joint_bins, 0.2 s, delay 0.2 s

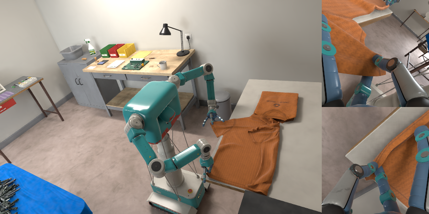R joints 54 41 -47 93 65 -99 46, 488 -223 834, 0 0 -100, 100 10 0, 0, tips 0 -3 123, 76 0 122, 0 6 128, -85 0 118. L joints 66 75 -123 112 -125 -44 -13, 350 226 824, 34 -91 -23, -12 -28 95, 0, tips 0 3 124, 85 0 117, 0 -7 128, -75 0 122. Torso joints 415. Base. Camera 968 -1074 2000, -54 65 -54, 84 50 -23

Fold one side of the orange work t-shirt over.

123 132 129 137 128 127 132 0 128 128 128 128 128 128 128 128 128 128 128 128 131 130 125 135 131 134 134 0 128 128 128 128 128 128 128 128 128 128 128 128 129 128 128 128
